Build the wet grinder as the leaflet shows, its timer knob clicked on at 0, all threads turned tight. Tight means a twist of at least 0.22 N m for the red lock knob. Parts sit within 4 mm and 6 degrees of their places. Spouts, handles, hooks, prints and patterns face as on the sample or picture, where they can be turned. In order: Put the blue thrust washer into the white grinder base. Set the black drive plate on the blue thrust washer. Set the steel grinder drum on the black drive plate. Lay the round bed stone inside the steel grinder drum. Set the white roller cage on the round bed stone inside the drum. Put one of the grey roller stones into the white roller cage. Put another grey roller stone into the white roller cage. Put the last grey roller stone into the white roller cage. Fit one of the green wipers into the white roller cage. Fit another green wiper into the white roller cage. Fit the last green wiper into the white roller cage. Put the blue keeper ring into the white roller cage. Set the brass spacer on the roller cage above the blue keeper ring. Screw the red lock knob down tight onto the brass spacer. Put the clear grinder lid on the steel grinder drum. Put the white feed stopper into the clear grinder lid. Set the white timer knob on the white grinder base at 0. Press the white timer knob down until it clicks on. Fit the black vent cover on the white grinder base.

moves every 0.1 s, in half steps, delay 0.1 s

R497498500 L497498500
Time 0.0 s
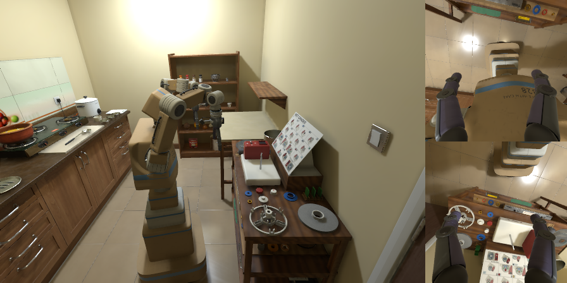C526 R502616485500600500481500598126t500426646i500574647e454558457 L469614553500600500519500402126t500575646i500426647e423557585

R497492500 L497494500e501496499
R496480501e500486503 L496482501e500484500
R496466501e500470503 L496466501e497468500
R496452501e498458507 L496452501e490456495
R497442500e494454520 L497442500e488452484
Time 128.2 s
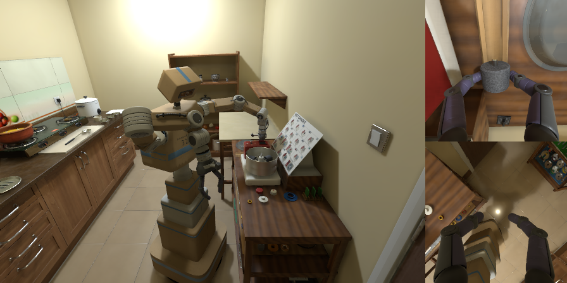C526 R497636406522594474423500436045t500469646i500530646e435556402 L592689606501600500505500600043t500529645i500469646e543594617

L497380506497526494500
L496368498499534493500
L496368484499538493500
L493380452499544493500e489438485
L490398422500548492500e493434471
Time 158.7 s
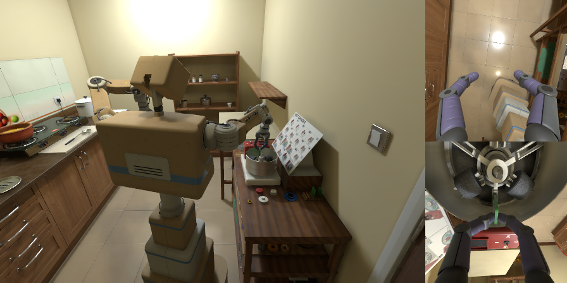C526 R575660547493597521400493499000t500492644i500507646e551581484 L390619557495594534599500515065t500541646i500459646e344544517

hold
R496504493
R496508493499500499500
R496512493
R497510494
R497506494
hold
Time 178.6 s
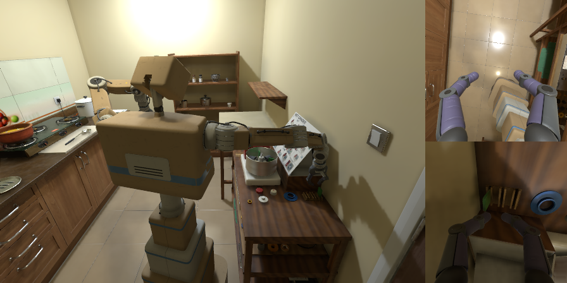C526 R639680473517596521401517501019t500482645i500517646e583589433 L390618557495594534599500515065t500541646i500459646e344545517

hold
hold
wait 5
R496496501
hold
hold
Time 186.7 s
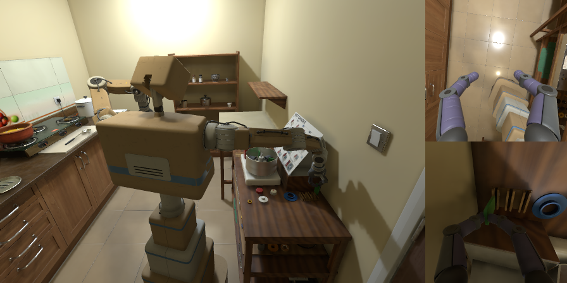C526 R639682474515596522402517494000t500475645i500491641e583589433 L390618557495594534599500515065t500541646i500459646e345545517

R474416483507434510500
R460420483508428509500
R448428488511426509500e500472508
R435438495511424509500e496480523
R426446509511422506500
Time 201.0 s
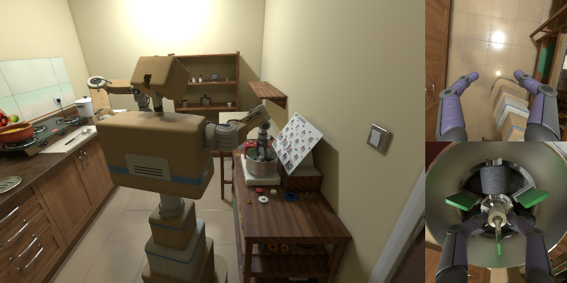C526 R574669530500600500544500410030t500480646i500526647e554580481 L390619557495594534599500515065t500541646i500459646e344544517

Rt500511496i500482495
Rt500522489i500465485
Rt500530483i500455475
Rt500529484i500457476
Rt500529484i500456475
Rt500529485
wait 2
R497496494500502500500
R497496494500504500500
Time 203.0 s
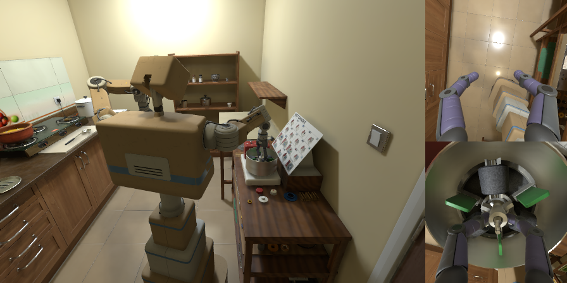C526 R574669530500600500535500406025t500482645i500523646e555581481 L390619557495594534599500515065t500541646i500459646e344544517

Rt500503499i500494499
R496496496500500500500t500498500i500501500
Rt500497500i500504500
Rt500491500i500507500
R499496496t500487500i500510500
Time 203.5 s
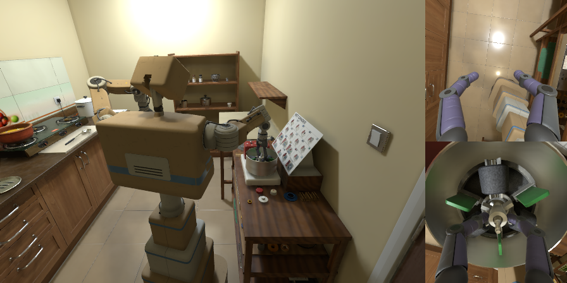C526 R574669530500600500535500406035t500477645i500528646e555580481 L390619557495594534599500515065t500541646i500459646e344544517

Rt500490500i500505500
Rt500496500i500501500
hold
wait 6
R497476494
R499454493
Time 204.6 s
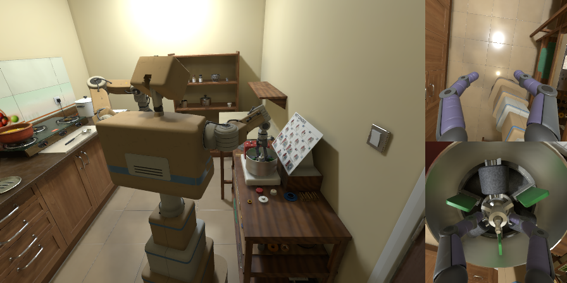C526 R574669530500600500535500406048t500468646i500532646e555579481 L390619557495594534599500515065t500541646i500459646e344544517

R503428486
R511416474500500497500
R523424446500502494500
R536444418502504493500
R543462403503506492500
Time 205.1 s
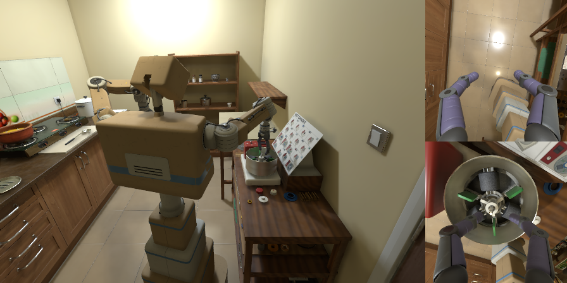C526 R578651523503600501534500406048t500468646i500532646e566566468 L389619557495594534599500515065t500541646i500459646e344544517

R542478395503508486500e559476399
R535502394504512480500e549490403
R526524399505514479500
R520546407505516473500
R518562420505516470500
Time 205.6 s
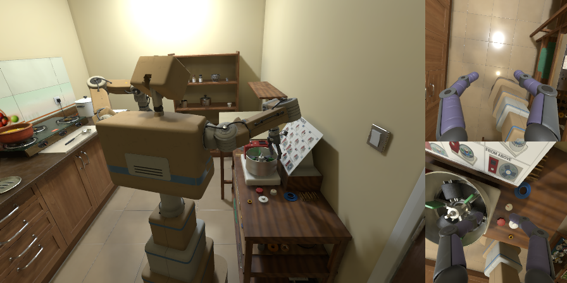C526 R589652497519598506525501403048t500468646i500532646e580567442 L390618557495594534599500515065t500541646i500459646e344544517

R519570436504518469500
R525576444504518466500
R530578453504518466500
R534578457504518466500e496556531
R535580464503516468500e490568539
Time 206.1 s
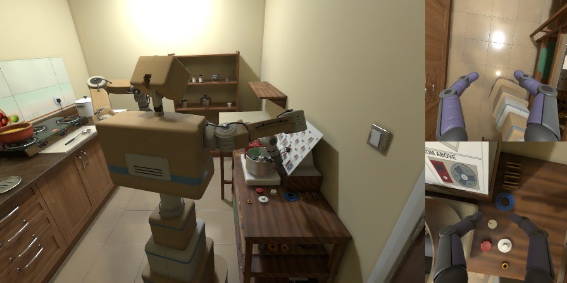C526 R597671482548588504508500400048t500468646i500532646e581578442 L390619557495594534599500515065t500541646i500459646e345545517

R532580470501514472500e484576539
R523566481499512479500e483568535
R512544489501506486500e486544526
R503520494e491522514
R500504497
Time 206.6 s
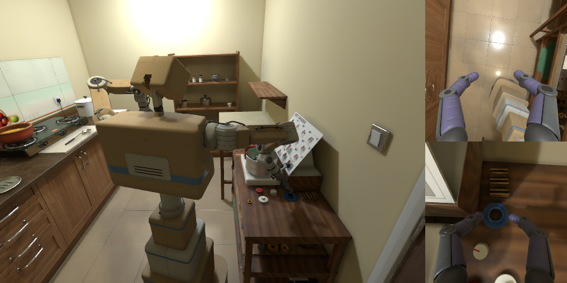C526 R604688476564577498498499400048t500468646i500532646e578592449 L390619557495594534599500515065t500541646i500459646e345544517

R499496499500500500500
hold
hold
hold
hold
R499498501
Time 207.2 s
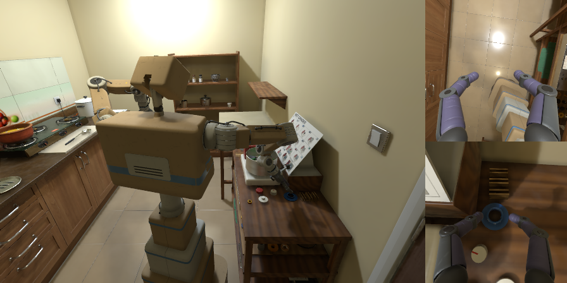C526 R604689476564577498498500400048t500468646i500532646e578592449 L390619557495594534599500515065t500541646i500459646e345544517

R498498504
R499496501
hold
hold
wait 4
R507514499t500494500i500506500
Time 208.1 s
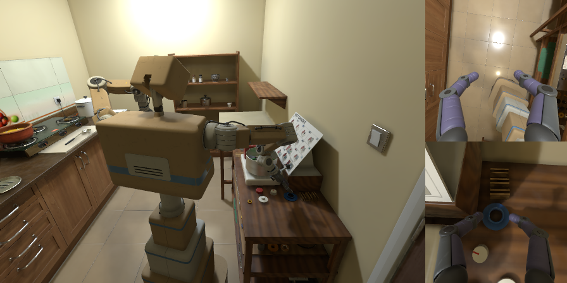C526 R604689477564577498498500400048t500468646i500532646e578592450 L390618557495594534599500515065t500541646i500459646e345544517

R514532501500502500500e497526497
R516544499
R511548498503500500500
R504536499
R500522497
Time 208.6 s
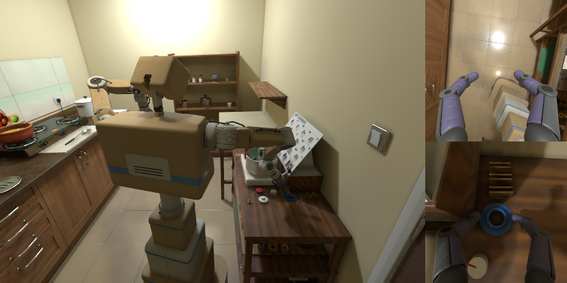C526 R607699477564577498497500400059t500462646i500538646e576599450 L390618557495594534599500515065t500541646i500459646e345544517

R499510499500500500500
hold
hold
Rt500499501
Rt500504500i500495500
Rt500505500
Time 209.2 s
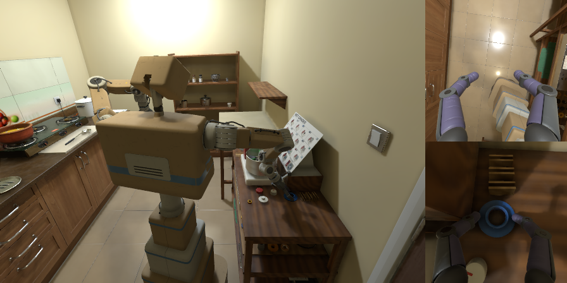C526 R607701477564577498497500400058t500463646i500537646e576600451 L390618557495594534599500515065t500541646i500459646e345544517

Rt500505500i500495500
Rt500505500i500495500
Rt500505500i500495500
Rt500505500i500495500
Rt500505500i500495500
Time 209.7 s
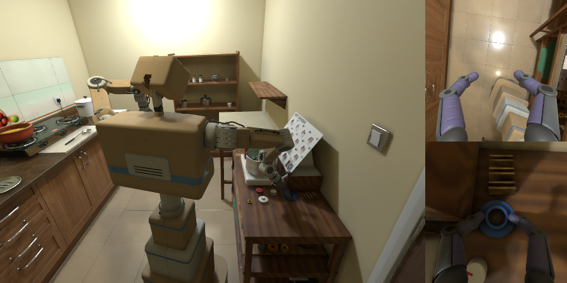C526 R607701477564577498497500400042t500471646i500530647e576600451 L390618557495594534599500515065t500541646i500459646e345544517

Rt500501500i500499500
Rt500505499i500491498
Rt500511497i500482495
Rt500515495i500476492
Rt500515495i500478493
Rt500516495i500477493
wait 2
R499480499
R497462497
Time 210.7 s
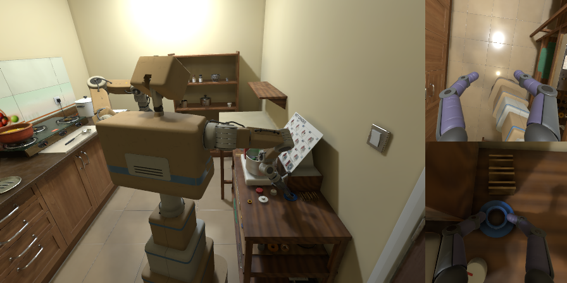C526 R607700477564577498497500400038t500473646i500527646e576600450 L390619557495594534599500515065t500541646i500459646e345544517

R493442496501498501500
R486428494503494503500
R475412496504490504500
R465406503504488507500
R457408513505484509500
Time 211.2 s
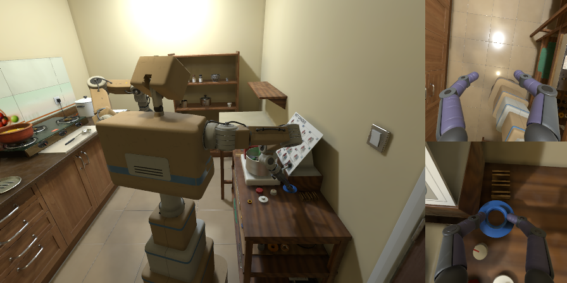C526 R603681477561579505504503400038t500473646i500527646e581589440 L390618557495594534599500515065t500541646i500459646e345544517

R454408521507482510500
R454412532507482507500e500450497
R455416542505482506500e495440518
R457418554503480503500e489436538
R462426559501480499500e483436546
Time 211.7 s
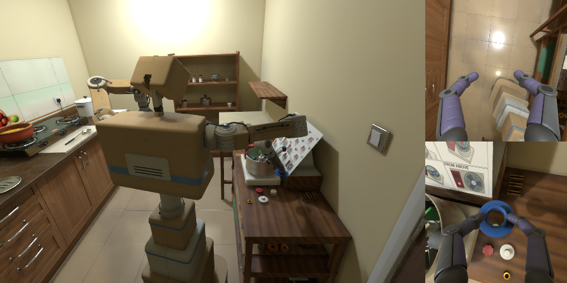C526 R591659487554582519521509403038t500473646i500527646e582575439 L390619557495594534599500515065t500541646i500459646e345545517

R466434570500480494500e475438559
R469446578499482493500e463444575
R467462585495482491500e456450582
R467476591495482491500e450468585
R466492592496484490500
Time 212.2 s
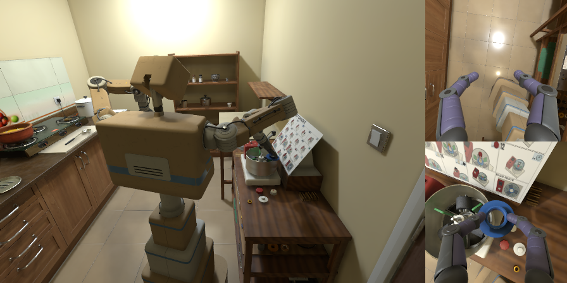C526 R582648508555579527538505407038t500473646i500527646e572562457 L390619557495594534599500515065t500541646i500459646e345544517

R463504589496484490500
R465512577497488494500
R469512564499490496500
R477510546
R485508531501496499500
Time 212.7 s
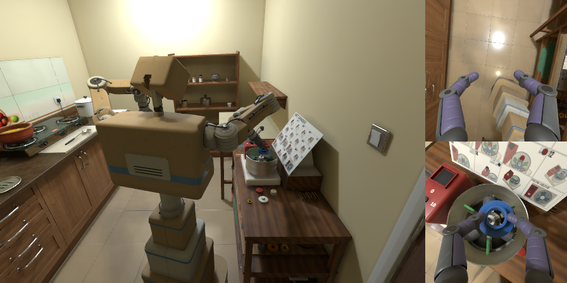C526 R574650528557577530546500411038t500473646i500527646e560564474 L390619557495594534599500515065t500541646i500459646e345544517

R492504512
hold
hold
hold
hold
hold
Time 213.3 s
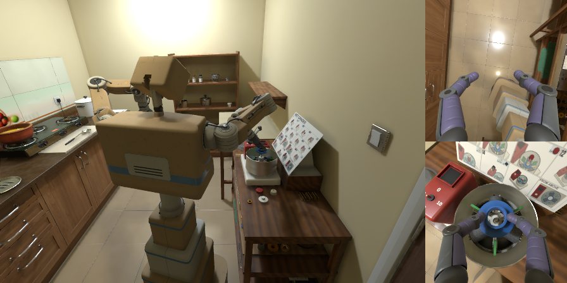C526 R573651530557577531547500412038t500473646i500527646e559565475 L390619557495594534599500515065t500541646i500459646e344545517

R502496496
hold
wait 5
R499516499
R499534499
R500544497
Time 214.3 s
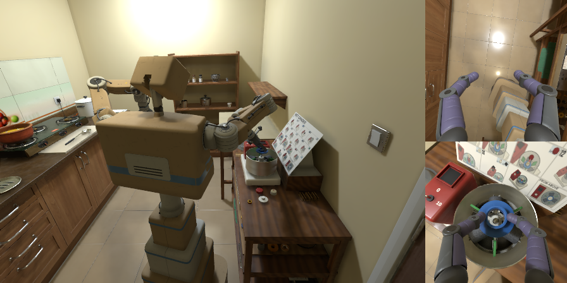C526 R573654530557577531547500412038t500473646i500527646e559567476 L390619557495594534599500515065t500541646i500459646e344545517

R500544497
R499536496
R499526496
R497522497
R499522499
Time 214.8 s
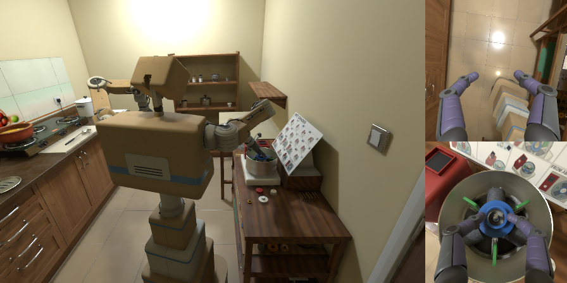C526 R573664529557577531547500412038t500473646i500527646e558574478 L390619557495594534599500515065t500541646i500459646e344544517

R500522497e501526501
R500518497e504526499
hold
R499500499
hold
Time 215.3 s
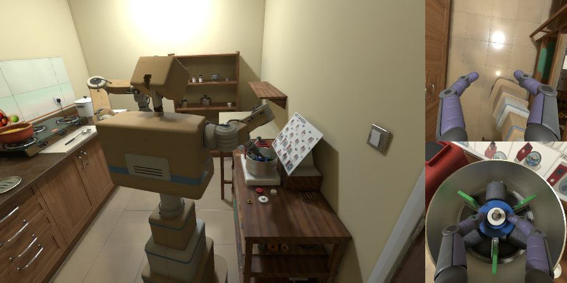C526 R574668529557577531547500412038t500473646i500527646e559578478 L390618557495594534599500515065t500541646i500459646e344544517

hold
Rt500512497i500482495
R500498497t500504499i500494499
Rt500499500i500501500
Rt500497500i500503500
Rt500495500i500505500
Rt500491500i500508500
Rt500493500i500509500
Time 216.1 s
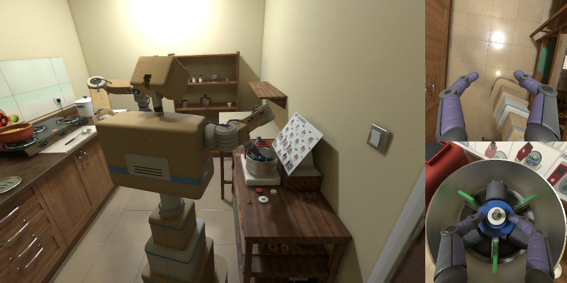C526 R573668529557577531547500412047t500468646i500531646e559578478 L390619557495594534599500515065t500541646i500459646e345544517

Ri500508500
Rt500499500i500506500
R500496497
R500494497i500499500
Ri500497500
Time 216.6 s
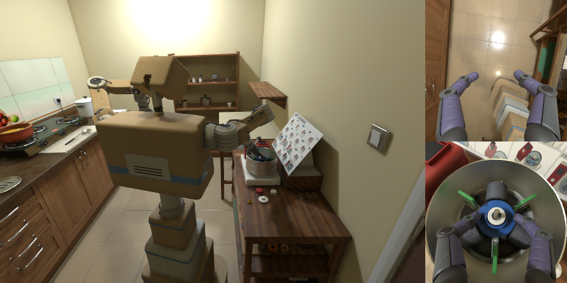C526 R573668529557577531547500412061t500463646i500541646e559578478 L390619557495594534599500515065t500541646i500459646e344544517

Ri500496500
hold
hold
R500474497 L499494496503510500500t500494500i500506500e495496494
R497450497499498501500 L496488496504524502500t500488500i500512500e484488482
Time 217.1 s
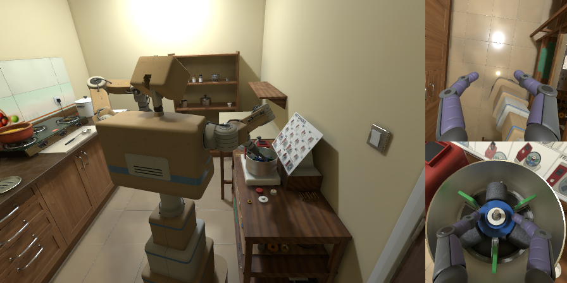C526 R574667529557577531547500412058t500463646i500537646e559577477 L390618557496594534599500513063t500540646i500460646e344544516

R492424491498496504500 L495484494506538500500t500492500i500508500e469486469
R485408484496490507500 L493482493509552497500t500487497i500519496e453500464
R470414468491482514500 L493480493510562496500t500497500i500504500
R456428456487476521500e527438444 L492478494511566498500t500483496i500523493
R451444450482474522500e525444444 L493480496510564496500t500502502i500496502
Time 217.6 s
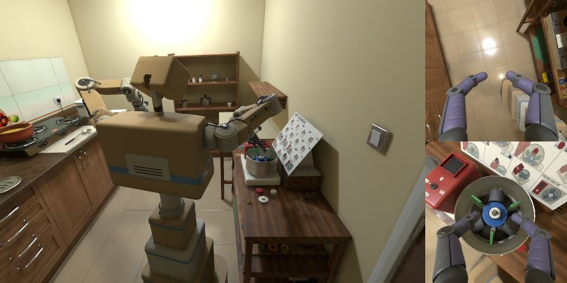C526 R567647524545583532558501419058t500463646i500537646e566561467 L388614556514591539594500466028t500524645i500479645e330546507

R449456449482474522500e519458450 L494482497509554495500t500505501
R447460446481474521500 L496486498506540497500
R445464447484476518500 L497488497504526499500
R454470453487482512500e501472475 L500490497501514499500
R464480465491490508500e492468486
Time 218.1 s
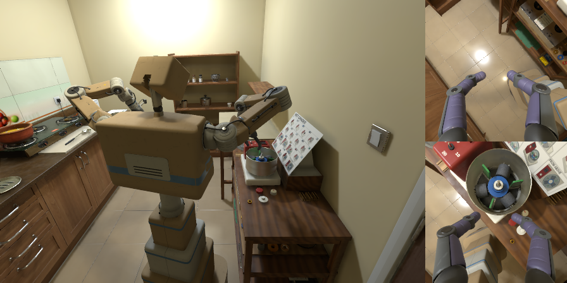C526 R554637511525593528574500433058t500463646i500537646e569552455 L388611556529588536578500437039t500529646i500473647e322553502

R479488481494496505500 L500498497
hold
hold
R501498499500500500500
hold
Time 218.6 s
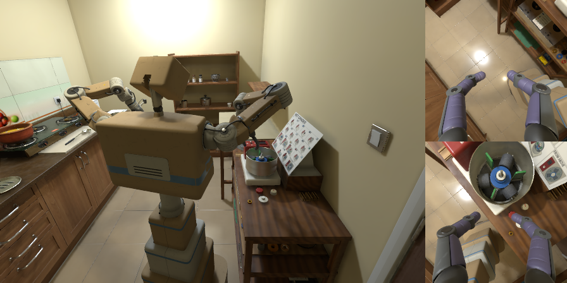C526 R551636508522594526575500434058t500463646i500537646e568550454 L388611556529588536578500437040t500529646i500473647e322553502

R500498497
hold
L502496496
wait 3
B500500497
B501502489
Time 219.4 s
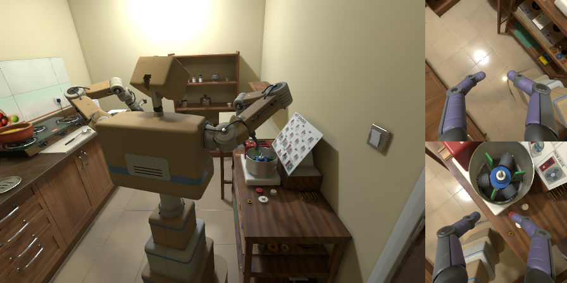C526 R551636508523594526575500434058t500463646i500537646e568550454 L388611556530588536578500437040t500529646i500473647e322553503

L500498497 B503504477
B504506465
B505508453
B506510444
B508511435
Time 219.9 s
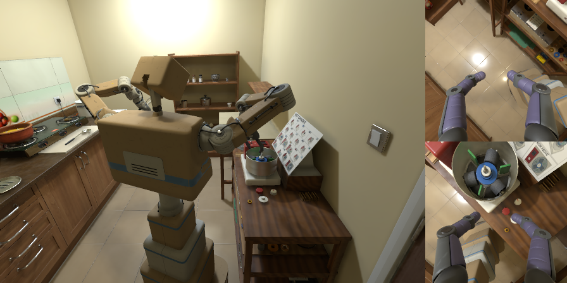C526 R558636495526594522565500424058t500463646i500537646e567550439 L403611566534588532568500427040t500529646i500473647e330553522

B509512429
B509513424
B509514420
B509513421
B509513422
